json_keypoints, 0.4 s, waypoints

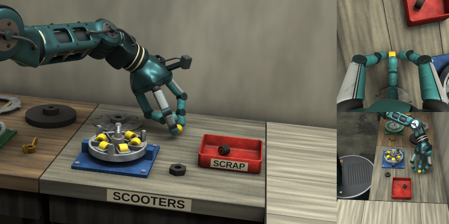R 474 -521 17, -19 -43 -88, -61 76 -24, 27, tips 0 -26 152, 22 13 153, 12 -7 130. Base. Camera -639 -407 489, 93 -9 -37, -8 -100 5
{"arm": {"points": [496.3, -469.6, 122.9, 487.8, -538.6, 22.3, 459.5, -503.4, 11.3], "thumb": [0.0, -25.8, 152.5], "index": [22.2, 12.8, 152.7], "middle": [11.5, -6.7, 129.8]}, "base": [0.0, 0.0, 0.000]}

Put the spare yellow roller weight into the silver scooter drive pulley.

{"arm": {"points": [496.8, -469.7, 123.2, 485.2, -534.5, 21.3, 463.7, -507.7, 12.9], "thumb": [0.0, -15.8, 152.5], "index": [16.2, 9.8, 153.7], "middle": [11.9, -6.2, 129.8]}, "base": [-0.1, 0.0, 0.000]}
